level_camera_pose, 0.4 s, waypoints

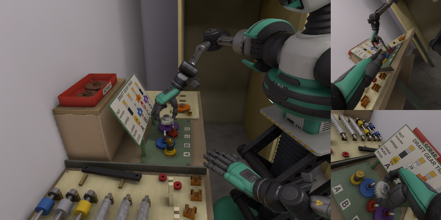R -12 431 736, -1 100 0, -94 -1 -34, 46, tips 15 13 124, 24 75 125, 6 74 125, -10 42 56, -22 42 51. L 178 497 445, -23 88 41, 46 47 -75, 30, tips 55 -104 74, 27 -144 97, 4 -153 102, -17 -145 98, -40 -122 85. Base. Camera 547, -2 47 88, 100 3 0
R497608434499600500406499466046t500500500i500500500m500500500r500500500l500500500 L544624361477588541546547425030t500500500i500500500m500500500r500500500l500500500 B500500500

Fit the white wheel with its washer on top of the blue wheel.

R495612427499600499408499460031t501518497i499491499m500491498l501499501 Lt500500499i501501500m500501500
